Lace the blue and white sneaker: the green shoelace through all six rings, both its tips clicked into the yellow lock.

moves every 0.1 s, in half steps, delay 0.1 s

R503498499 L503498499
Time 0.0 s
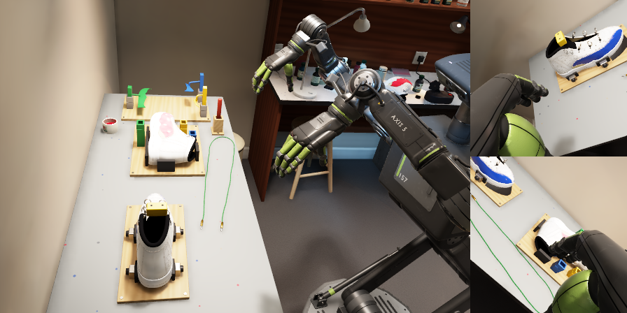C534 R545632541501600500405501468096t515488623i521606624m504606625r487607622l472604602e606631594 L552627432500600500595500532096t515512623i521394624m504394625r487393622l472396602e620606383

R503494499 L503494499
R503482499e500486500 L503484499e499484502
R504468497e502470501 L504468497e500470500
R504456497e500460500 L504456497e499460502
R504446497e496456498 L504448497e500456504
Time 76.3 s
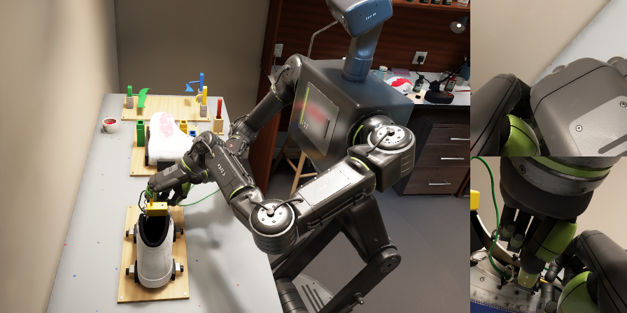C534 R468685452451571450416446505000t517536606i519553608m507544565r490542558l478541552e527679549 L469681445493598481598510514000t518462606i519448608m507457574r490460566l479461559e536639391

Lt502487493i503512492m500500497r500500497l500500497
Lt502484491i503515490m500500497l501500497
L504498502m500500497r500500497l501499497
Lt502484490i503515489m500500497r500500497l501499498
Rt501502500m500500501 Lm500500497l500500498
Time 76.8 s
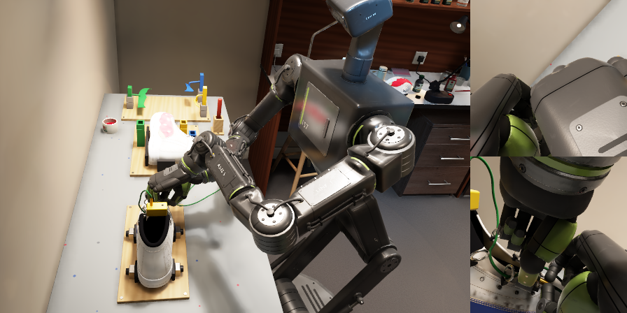C534 R468685452451571450416446505000t517536606i519553608m507544565r490542558l478541552e527679549 L469681445493598481598510514000t517461606i519449608m507456570r490460562l479460555e536639391

Ri501497498m500500502r500499501l501499501 Lm500500497r500500497l500500498
Rr500499502l501499502 Lm500500497l500500498
Rm500500502
Lm500500497r500499498l500499498
Rt500501500i500498499
Ri500499500 L503498499
Rt500499500i500501500m500500499r500500499l500500499 L502498496m500499499r499499499l500499499
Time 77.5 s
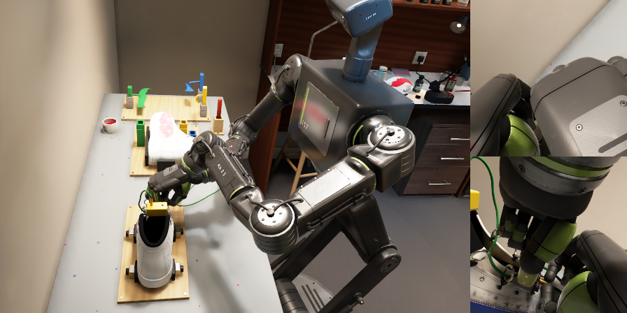C534 R468685452451571450416446505000t518536607i519553608m507544567r490541560l479540554e527679549 L469681445493598481598510514000t517461606i519449608m507456564r490459558l479459552e536639391

Rt500496500i500504500 L502496496
R504496502t500494500i499507500r500500499l500500499 L504496497497500501500
R506492506i499508500m500499504r500499503l500500502 L505492496491500500500r500499499
R507490508t500499500m500500505r500499505l500500503 L504490493483498498500
R509488509t500502500m499500506l500499503 L506486489475496496500
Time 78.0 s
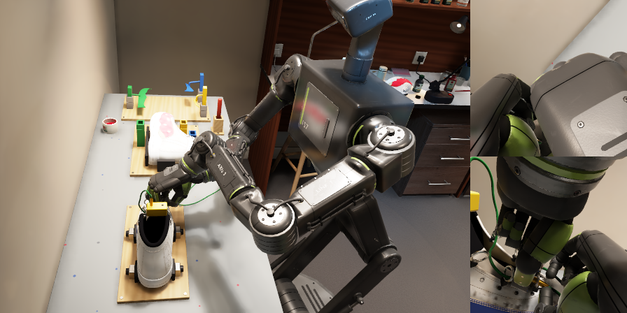C534 R469684452451571450416446505006t518530607i519559608m507544567r490541559l478540553e527679549 L470681444493597478598510514000t517461606i519449608m507455563r490458557l478458551e535639391

R509486512m499500504r500500504l500500503 L505482487472496496500
R507486508501502498500 L500474484477496497500e481468515
R503482504502500496500m500500502r500500502 L494468481487498495500e487472507
R496470498506498494500l501500501 L484458475502498492500e497472489
R490456493509498491500 L475450470518496492500
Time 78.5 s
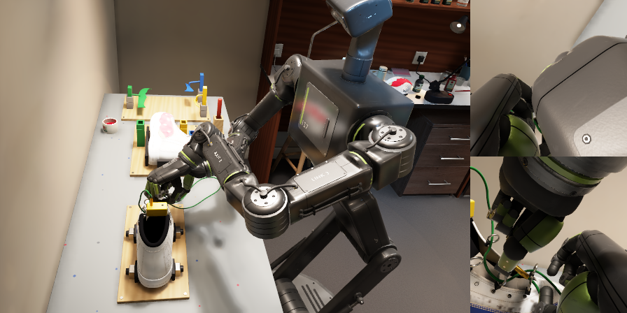C534 R470681454452572450415447505006t518532607i518562608m506543573r490540565l478540558e526679551 L469675440498591459598509515000t517461606i519449608m507455563r490458556l478458551e531633395

R485440481514496487500e443472458 L473440470528496490500
R481426472517494482500l500499501e430460441 L478436470534496489500
R479420468520494479500e428452427 L483438473534496487500
R479426468519494481500e434448425 L488446475534496489500t503483490i504516488r500499500
R482432474516496484500 L495458479530496491500
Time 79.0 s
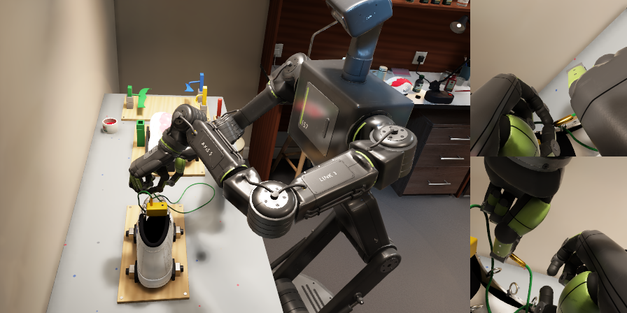C534 R465665449465584459409459495005t518532607i518562608m506544574r490540566l479539559e511671538 L463660433509598483598494519000t517461606i519449608m507455563r490458556l478458551e533626389

R489446483514496487500 L503472486523498492500
R495462493509498491500 L505482491514500496500
R498480499 L506492494505500498500
hold
R501496503500500500500 L504498502
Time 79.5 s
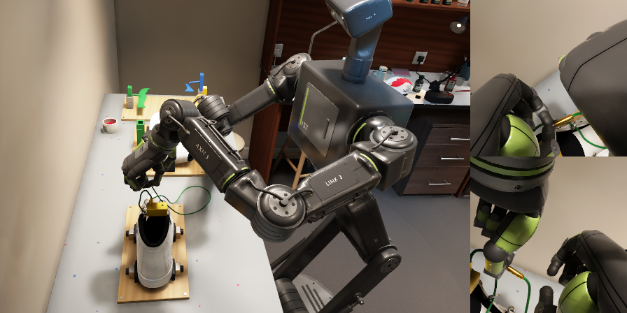C534 R462653445475591468405470488005t518532607i518562608m506544574r490540566l478539559e502661526 L463654430516599501597484518000t517461606i519448608m507455563r490457556l478458551e535625385

hold
hold
hold
R501498498
R503500490497500501500
R504502480494502499500
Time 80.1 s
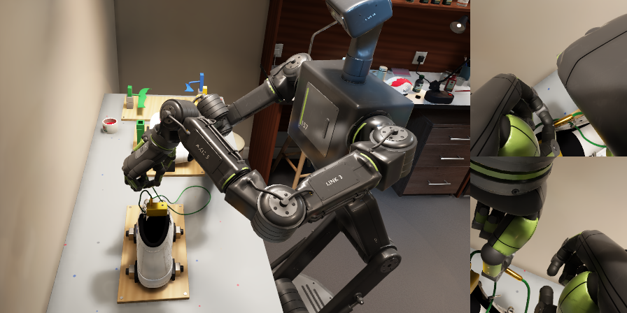C534 R462653445475591468405470489005t518532607i518562608m506544574r490540566l478539559e502661526 L463654430516599501597484519000t517461606i519448608m507455563r490457556l478458551e535625385

R506504472492504498500
R507506467491504500500
R502510471493502501500
R500512479t500505500i500495500
R500512488498500499500
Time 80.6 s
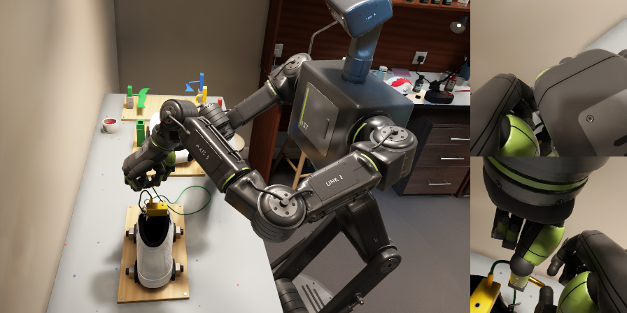C534 R462655437475589463405470493005t518533607i518562608m506544574r490540566l478539559e504662521 L463654430516599501597484519000t517461606i519448608m507455563r490457556l478458551e535625385

R501508494i500495500
R501504498i501495500
Ri501495500
Rt500496500i501495500
Rt500499499i500499499m500500499
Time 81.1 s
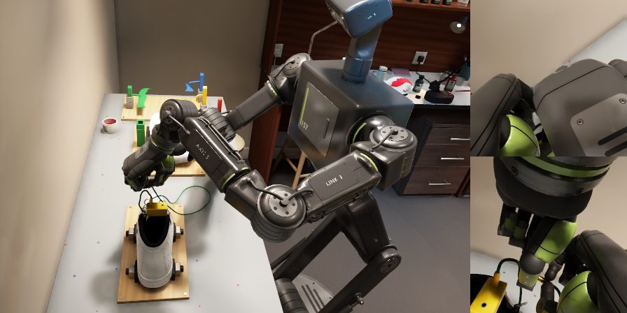C534 R462657436476589462405471493000t518537607i519554609m506544574r490540566l478539559e505663520 L463654430516599501597484519000t517461606i519448608m507455563r490457556l478458551e535625385

Rt500502497i500498497m500500497r500500497l501501498
Rt500503498i500498497
Rt500504499i500496498m500500497r500500497l501500497
Rm500500497r500500497l500500498
Rm500500497r500500497l500500498
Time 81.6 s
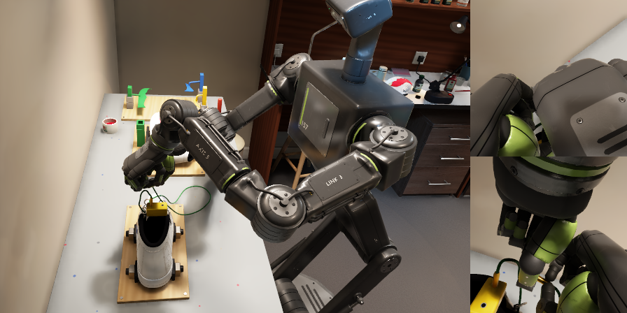C534 R462657436476589462405471493000t518536606i519554608m506544571r490540563l479540557e505663520 L463654430516599501597484519000t517461606i519449608m507455563r490457556l478458551e535625385

Ri501496498m500500497r500500497l500500498
Rm500500497r500500497l500501498
hold
Rm500500497r500501498l500501498
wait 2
R502496501m500501499r499502499 L502496501t501491495i502509494
L502494501t500499500i500501500
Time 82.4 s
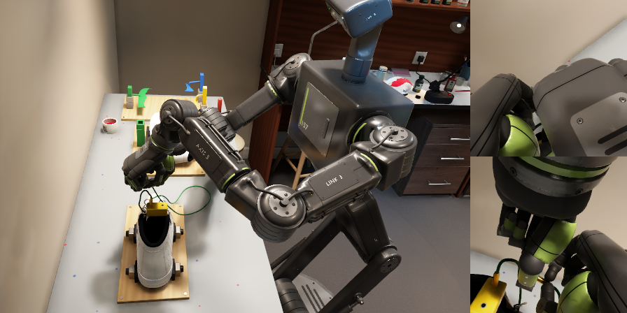C534 R462657436476589462405471493000t518536606i519554608m506544565r490541558l478541552e505663520 L463654430516599501597484519000t517461606i519449608m507455563r490457556l478458551e535625385

R502494501 L503492499t500502500i500498500
L502492496t500505500i499496500
L503490490t500510500i499489499m500500502r500501502l500501501
L508484486t500506500m500501506r500502504l501503503
R502498505 L516474484t500502500i499494500r500501503l500502505
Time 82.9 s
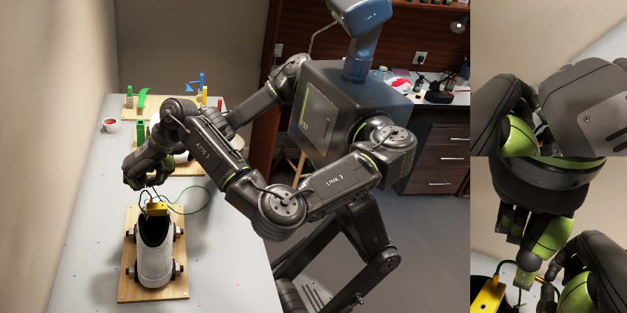C534 R462657436476589462405471493000t518536606i519553608m506545564r490543557l478541552e505663520 L463652428516599501597484519001t517466607i518444608m507455563r490457557l478459551e535624385

R499498511 L527466483m499500506r500501506
R492500514501494498500 L540462485m499500506l500500502
R485502515500486496500e490494531 L547462489r500501505l500499503
R477506513499478493500e487490536 L545474493496496503500m500500502r500500502
R472510505500472491500e488488534 L538488498494494506500m500500501r500500502l500500503
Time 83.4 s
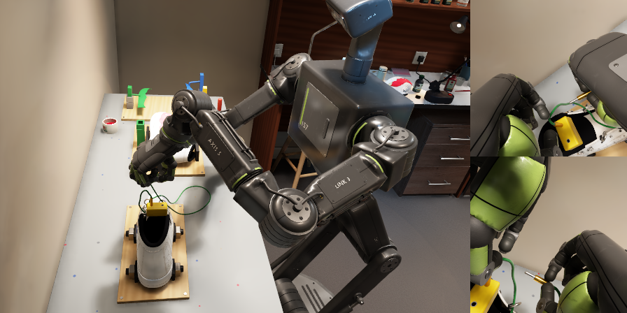C534 R460657438479590461405472488000t517536606i519553608m506545564r490543557l478541552e504663524 L471644424515599501597485519006t517468607i518438608m506457573r490459564l478461556e539621379

R470514500499468490500e488486530 L530502503489490512500m500500501r500500501
R470516497499470490500 L525510504483486518500
R469518494499470490500 L519518508479484523500l501500501
R470520493499470493500 L512524511478482524500
R472522494499472493500 L508530514478482524500
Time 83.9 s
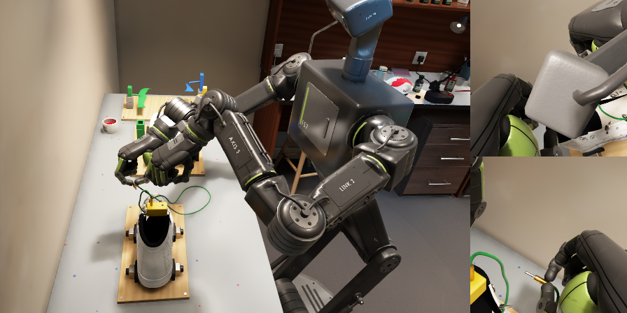C534 R453662437499591458409481462000t518536606i519553608m506545564r490543557l478541552e500659531 L478645424502599489595502530006t517468607i518438608m506457574r490460566l478461559e541622376

R474524493498474492500 L505534516478482524500
R478526490499474490500 L499538518478482524500
R482530490500472491500 L493540521478482524500
R486532492499472493500 L488544523478482524500
R491534495499472493500 L484546525480484523500e466494550
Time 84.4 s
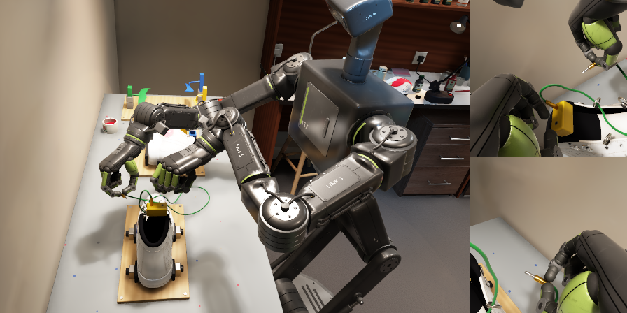C534 R446670435518589459421488439000t518536606i519553608m506545564r490543557l478541552e497654530 L477655427483593468585531543006t517468607i518438608m506457574r490460566l479461560e537628384

R497536496499472493500 L479548530481484522500e458464557
R505540498500470491500 L473544529482484520500e456460569
R514538503501472489500 L470538529487490516500e467490569
R520534509504474489500 L472534526493494510500e481510551
R524522518512478486500 L483524518
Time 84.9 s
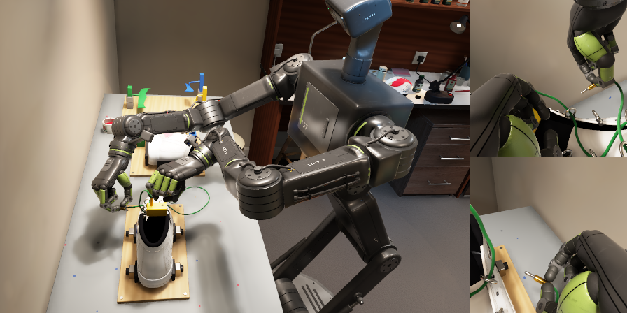C534 R446681435536587466439494421000t517536606i519553608m506545564r490543557l478541552e496652523 L470668434471581450570554547006t517468607i518438608m506457574r490460566l479461560e527624400

R525512525521482486500 L493510510
R524502527524484486500 L499500502
R522500526524486486500
R516496520517492489500
R509496512510496494500
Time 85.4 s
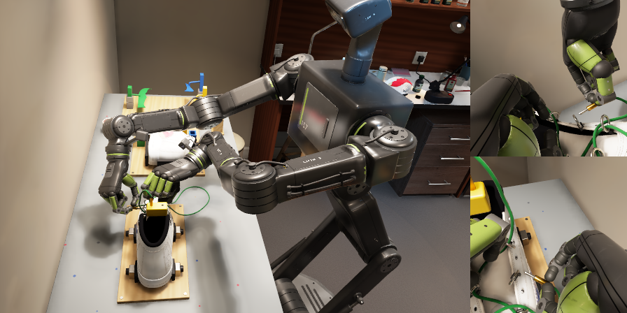C534 R453684442552584488455516412000t517536606i519553608m506545564r490543557l478541552e493646519 L467671437471581448569555547006t517468607i518438608m506457574r490460566l479461560e525626405

R506498506506498497500
hold
L503498499
hold
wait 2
R507498499496502500500 L495504502498498499500
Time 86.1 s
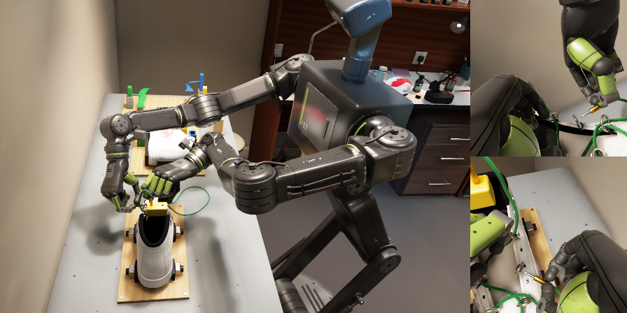C534 R454684444555583494457522412000t517536606i519553608m506545564r490543557l478541552e493644518 L467671437471581449569555547006t517468607i518438608m506457574r490460566l479461560e525626405

R512498495492504498500 L489512503496498498500
R515496494492506493500 L486516504495498497500
R520494493495506493500 L487516500
R521492491497508494500 L492512498
R519492490498508495500 L497510494
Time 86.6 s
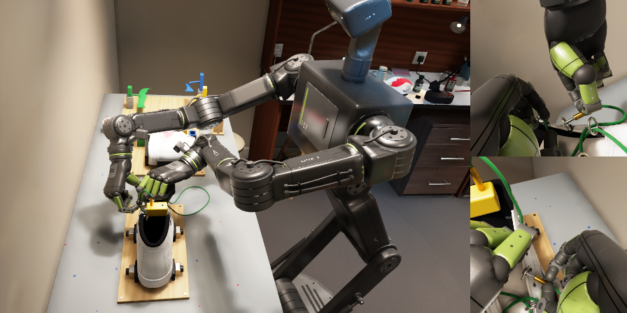C534 R456684442558581487454519413000t517536606i519553608m506545564r490543557l478541552e494648521 L464675437473580446569555546006t517468607i518438608m506457574r490460566l479461560e525628408

R515492492500506496500 L498506495
R512494495 L500502496
R506496497501502498500
hold
L503498499
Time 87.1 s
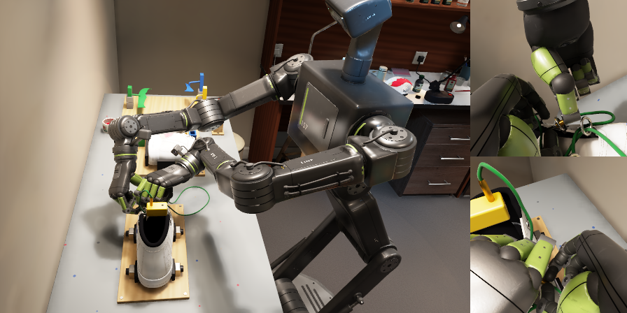C534 R459683440560578484451520415000t517536606i519553608m506545564r490543557l478541552e495650522 L463676436473580446569555546006t517468607i518438608m506457574r490460566l479461560e525629408

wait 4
L502498496
hold
hold
L503498499498500499500
hold
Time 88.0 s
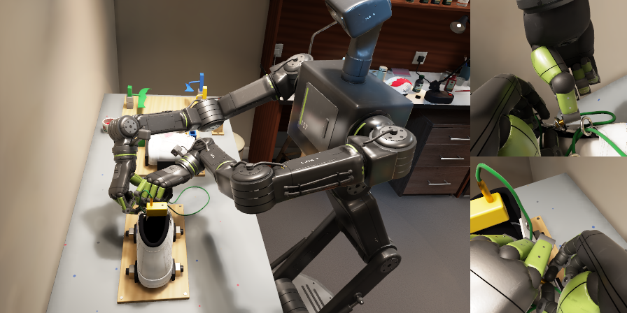C534 R459682440560578484451521416000t517536606i519553608m506545564r490543557l478541552e495650522 L462677436473580446569555546006t517468607i518438608m506457574r490460566l479461560e525629408

Lt500495500i501506500
L503500499
L503502499t500496500i501506499
L501502498i500506499
L501502498i500506499
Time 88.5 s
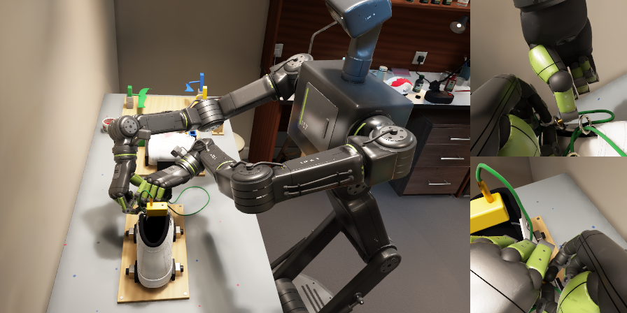C534 R459682440560578484451521416000t517536606i519553608m506545564r490543557l478541552e495650522 L462677436474579445570555546000t517463607i519443608m506457574r490460566l479461560e525629409

Lt500499500
Lt500500499i500502499
Lt501494496i501507496m500500498r500500498l500500498
Lt501493495i501507495m500500497r500500497
Lt501495497i501506497m500500497l500500497
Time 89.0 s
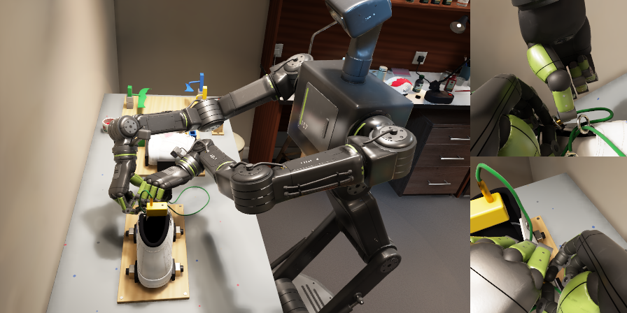C534 R459683440560578484451521416000t517536606i519553608m506545564r490543557l478541552e495650522 L462678436473579445570555546000t518462605i519448607m506457573r490460565l479461559e525629409

Lt501494497m500500497r500500497
Li502507496m500500497l500500498
Lt501493497r500499498l500499498
Rt501504497 L503498499t501491496i501509495m500499498r500499498
R503496499i500498499
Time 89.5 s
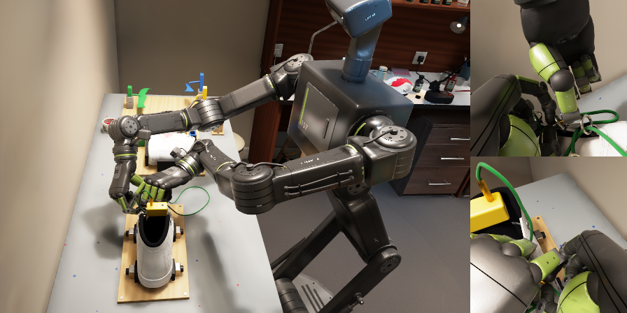C534 R460683440560578484451521416000t517535607i519553608m506545564r490543557l478541552e495650522 L462677435474579445569555546000t518461605i524449608m506457568r490459561l478460555e525629408

L502500505500500500500
Lt501490494i502510493m500500498r499499498l500500498
Rt500503498
Rt500501500i500499500 Lt501489494i503511492m500500498
Rt500499500i500501500 L505496496t501489493r500500499l500499499
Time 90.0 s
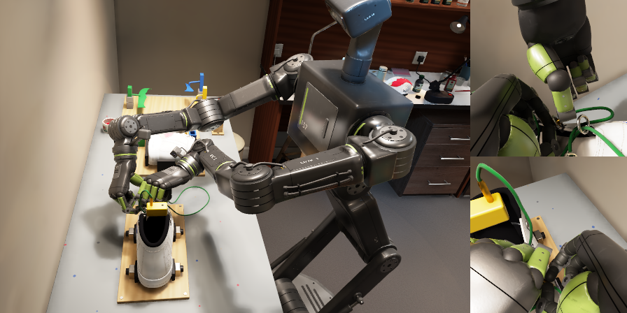C534 R459682440560578484451521416000t518536606i519553608m506545564r490543557l478541552e495650522 L462678436474579445569555546000t518461606i519449608m506456566r490458559l478459553e525629409

Rt500496500i500504500 Lt501488493i503512491
R502496501t500494500i500506500 L504496497t501487492m500500499r500499499
R497492501t500495500i499508500m500501503r500500503l500498502 L507492499496500495500i503513490l501500499
R494488503t500499501m500499507r500500504l501498503 L510488499491498491500i503514490
R494484503i499503500m500498508r500500504l501499505 L512484495485496485500t500486491i503514489m500499499r500500499
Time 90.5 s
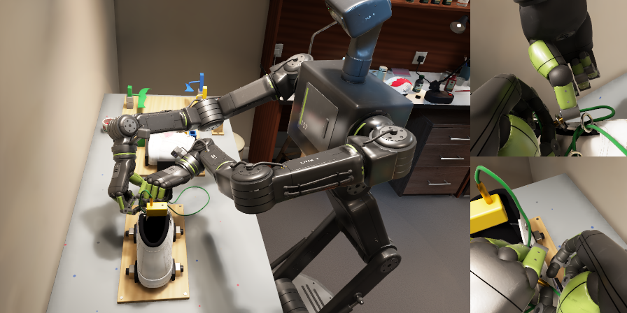C534 R459682441560578484451521416007t518531606i518560608m506545566r490542559l478540553e495649522 L463677436475579443571555545000t518461606i519449608m506456565r490457558l478459552e525629408

R494482503m500499506r500498505 L516478491483496481500
R498478499497502501500m500499503l500500503 L516472491486498483500t500485490i503515488r500500499
R505472496497506501500m500500502r500498503 L513466489491502488500e497470494
R511456492496514500500r500500502l500500502 L510452485498508495500e502458471
R516438488493520501500r500500502 L511440481508514502500e510454448
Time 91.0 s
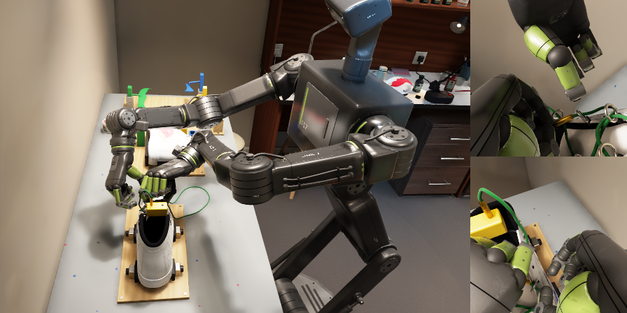C534 R457676440559578481448519417006t518532607i518562608m506543573r490540565l478539558e494648522 L466670433486574434577550540000t517461606i519449608m506455564r490457557l479459552e524624409

R522422480489524503500 L513430473515518506500
R527412476489530503500 L515424465519522508500
R529412472487532502500 L514424462519524511500
R528420474487532502500e499498511 L513432464519526511500
R526436478487530502500 L511448467518522510500
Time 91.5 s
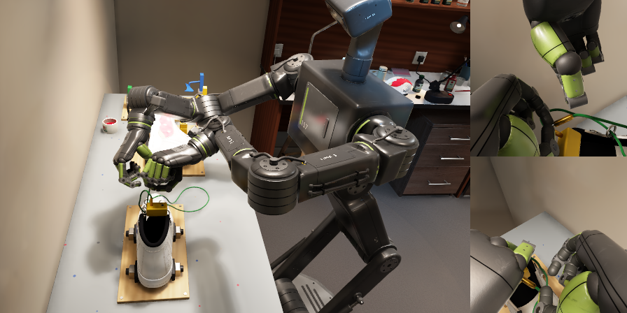C534 R463654434549576458427510432006t518532607i518562608m506543574r490540566l478539560e494649528 L469651425469581450581550531000t517461606i520449608m506455564r490457557l479459552e531611389

R521452482490524501500 L510460473514518508500
R513472489493516501500 L506478485509512505500e531486464
R507484495497508501500 L504488493505506503500
hold
R503496499500500500500
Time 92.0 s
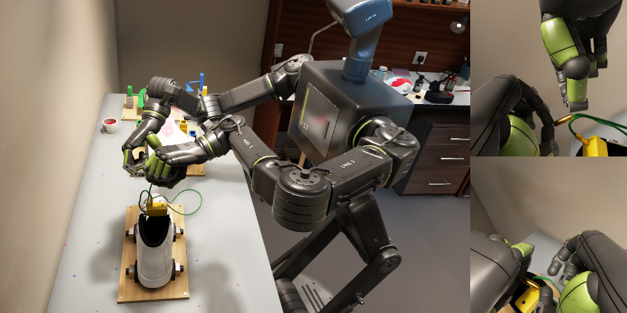C534 R466645430540574446417505445006t518532607i518562608m506543574r490540566l478539560e494650528 L470644421459583463582551526000t517461606i520449608m506455564r490457557l479459552e541607376

hold
L502498501
R504498502
hold
hold
L501498503t500485490m500500499r500499499l500499499
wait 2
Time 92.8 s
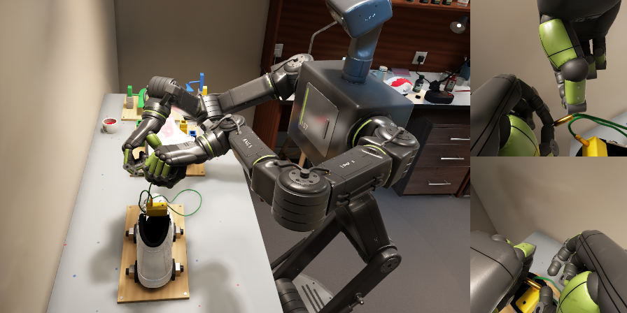C534 R466645429540574446417505445006t518532607i518562608m506543574r490540566l478539560e494650528 L470644421460583463582551526000t516461606i520449608m506455563r490457556l478458551e541607376

hold
R502498501 L503498499500502500500
R503500499499504497500
R506504497500510496500 L504498502500500500500
R511508492502512496500
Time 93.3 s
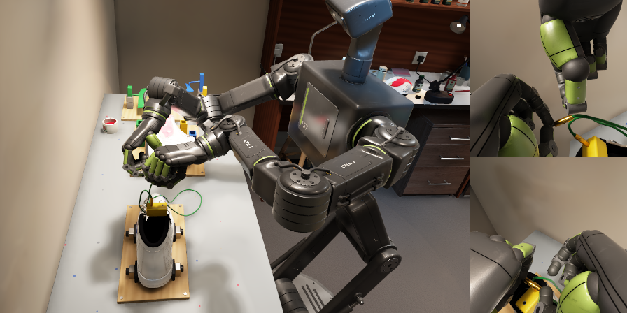C534 R466646429540573445416506447006t518532607i518562608m506543574r490540566l478539560e494650528 L470644421459584463582551525000t515461606i520449608m506455563r490457556l478458551e541607375

R513512489503512495500
R513512489500508496500t500505500i501495500
R509510491501504498500
R506506494i501495500
R504502497t499497500i500495500
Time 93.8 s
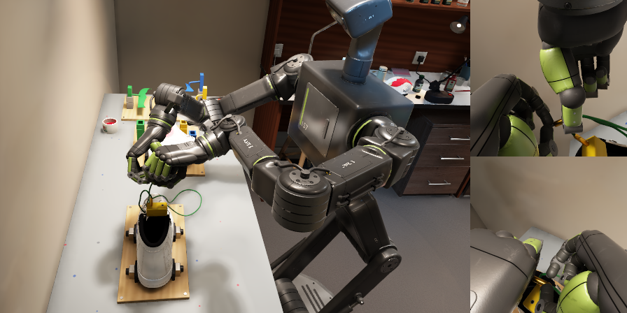C534 R468649426538573444412510453000t518535607i519558608m506543574r490540566l478539560e496652526 L470644421460584463582551525000t515461606i520449608m506455563r490457556l478458551e541607376

Ri500495500
Ri501495500 L502496501
Rt500502499i500498499r500500499
Rt501506498i501497498m500500497r500500497l501500498
hold
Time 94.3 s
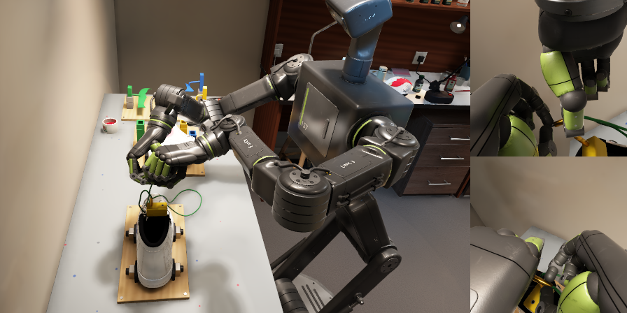C534 R468649426538573444412510453000t517533607i519553608m506543574r490540566l478539559e496652526 L470644421459584463582551525000t514460605i520449608m506455563r490457556l478458551e541607375

Ri501497498m500500497r500500497l501500497
Ri500496498m500500497r500500497
Rm500500497l500500498
Rm500500497r500500497l500500498
Rt500504498m500500497l500500498
hold
Rm500501498r500501498l500501498 Lt501486490i503516488
hold
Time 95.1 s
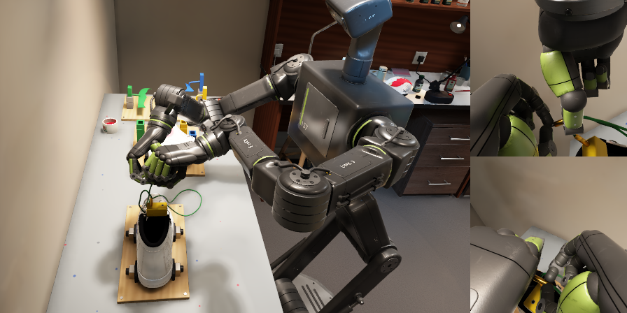C534 R468649426538573444412510453000t518535606i519552608m507543566r490540560l479539554e496652526 L470644421460584463582551525000t514460605i520449608m506455563r490457556l478458551e541607375

hold
R502496501m500500499r500501499l500501499 Lt501492495i501508494
L504494502t501500500i500499500
R503494499 Lt501502500i499498500
L504494500t501505500i498496500
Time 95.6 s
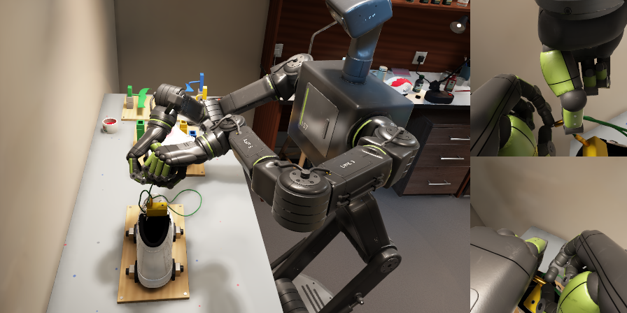C534 R468649426538573444412510453000t518535606i519552608m507544565r490542558l478541552e496652526 L470644421460584463582551525000t513460605i521449608m506455563r490457556l478458551e541606375

R504496502t500503499 L508488493t501510502i498489500m500501503r500501502l500501501
Rt500502499i500498498m500500501l501500501 L510482485t502507501m500501507r500502506l501503503
R507492504m500500502r500500501 L508476473t503503501m500502507r500501504l500501504
R512486507i500498499r500500502l501499502 L502470458499502497500i500498500m500501507r500503504l501502504
R519480511m500500502 L496464445496508491500m500500505r500502504l500501506
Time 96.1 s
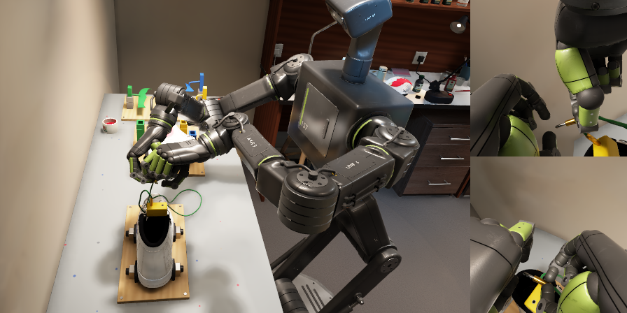C534 R469648426538573444412510453000t517536606i519553608m507544565r490542558l479541553e495652526 L471640417459584463582551525007t516469606i518438608m506456569r490458560l478460553e544605372

R526476514499504502500 L490462440494512485500
R532478520498510504500 L488466448492514482500e539470474
R536484522499516506500 L490472460491518479500m500500501r500500502
R534490521498524508500 L494480478491518479500
R532496520498530508500 L496486491492514482500
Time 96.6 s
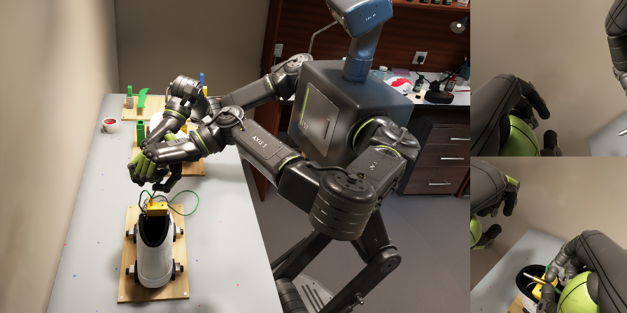C534 R476643430532574441409507460000t517536606i519553608m507544567r490542560l479540554e496653529 L469632403467587462591540512006t517468607i518437608m506456574r490460565l478461559e555598364

R532500520497534510500 L497490501493514483500r500499501
R532504517497536510500 L501496507493514483500
R533508515497536510500 L502500513492514485500
R533510515496536511500i501496498e513516484 L502504517492512485500
R533512515498536512500t500503499 L502508522492512485500
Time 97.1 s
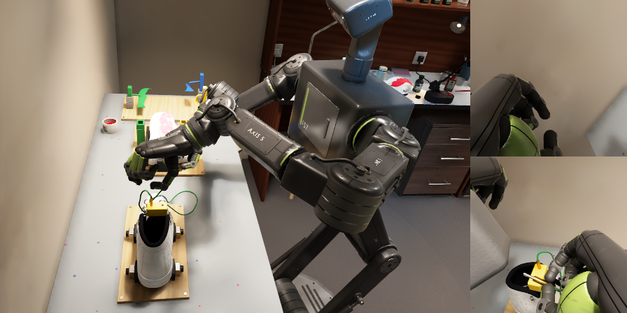C534 R483644434505574433400498490000t517536606i519553608m507544567r490542560l479540554e500658528 L468631403477588460597524497006t517468607i518437608m506457574r490460566l478461559e555595365

R531516515499536511500m500500499r500500499l500500499 L504512527493514483500
R527520513497536510500t501504499i501495497 L504514530493514483500
R526522512496536511500m500500498r500501498l500501499 L505518532492514485500
R524524511496536511500l500501499 L504522534492512485500
R521528507497536510500t500503499i500496498e538530464 L505526537493512483500e474496522
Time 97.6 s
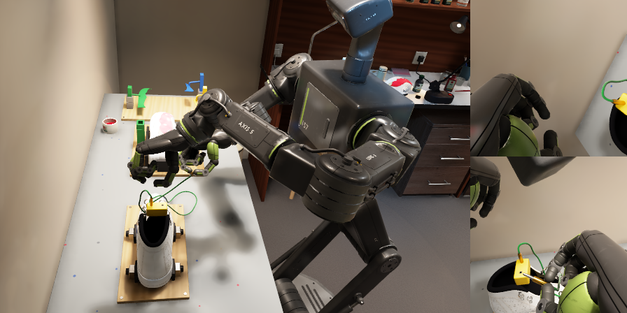C534 R489649438474571435404487525000t517536606i519552608m507544566r490542559l479540553e505664521 L469635409485588456598508483006t517468607i518437608m506457574r490460566l478461559e550593369

R518532505499536511500t500502499i500497498e572554460 L505528537493514483500e476496523
R517536502499536511500m500500501r500499501l500499501e589562462 L507530538492514485500
R515538501496536511500m500500502r500499502e581550469 L507536538492514485500
R510542499496536511500l501499502e568536476 L506542540493514483500
R503550495497532510500 L506552544493514480500
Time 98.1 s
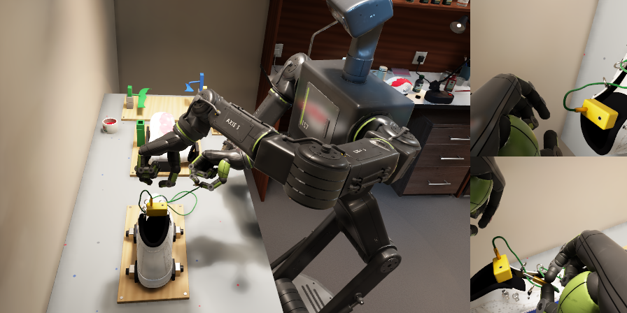C534 R493658439446565447419479555000t517535606i519552608m507544566r490542559l478540553e523676511 L470644419494587451595491471006t517468607i518437608m506457574r490460566l478461559e543593376

R497560489497526510500 L505562546491516479500
R488570484499518506500e506500494 L504574543493516480500
R480574482500510504500e476488498 L504576539493514483500
R473562487499506502500e471486503 L504566530494510490500
R469548494e483494507 L503552520497504496500
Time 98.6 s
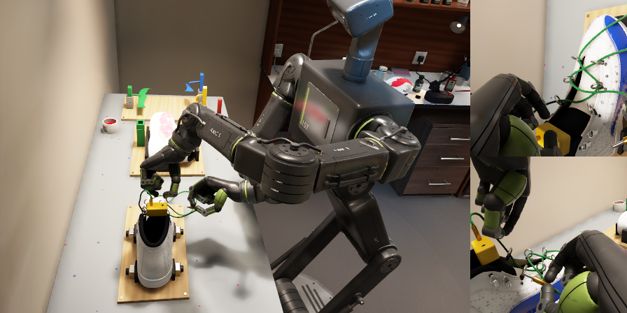C534 R491676436431560459435474572000t517535606i519552608m507544567r490541560l479540555e528678508 L472662430502583445587471460006t517468607i518437608m506457574r490460566l478461559e534600385

R469526506t500503499 L503528511
R472510519e498506524 L504510505
R473500524l500500499e506510526
R479498523i501496497r499500499e504508523
R487498516m500500499
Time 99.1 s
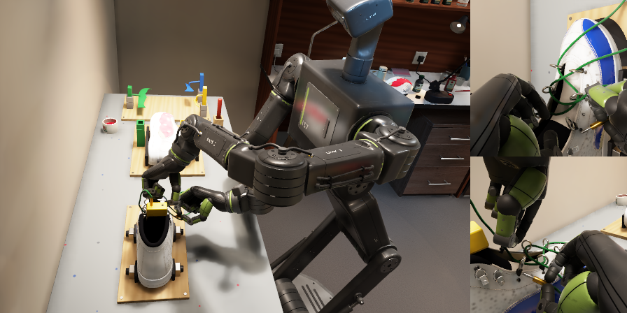C534 R482683438431560459436475572000t517536607i519552608m507544567r490541560l479540554e526678512 L472670432503583444586469458006t517468607i518437608m506457574r490460566l478461559e532604387

R494498506i501497498
Rt500502499m499500500 L502498501
Rm500500501r500500501l500500501
hold
hold
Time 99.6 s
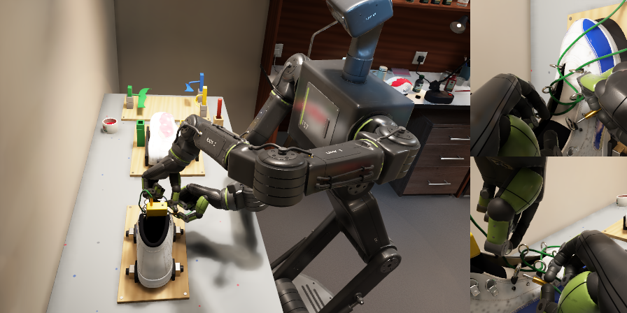C534 R480684439431560460436475572000t517536606i520552608m506544567r490541559l478540554e526679514 L472670432503583444586469458006t517468607i518437608m506457574r490460566l478461559e532604387

R500494500495500497500 L503504499500502500500
R497492496491502495500 L505510496
R493492492490502497500 L505512496502500501500
R491490488491500500500 L505512496
R491488488493498501500 L505510496
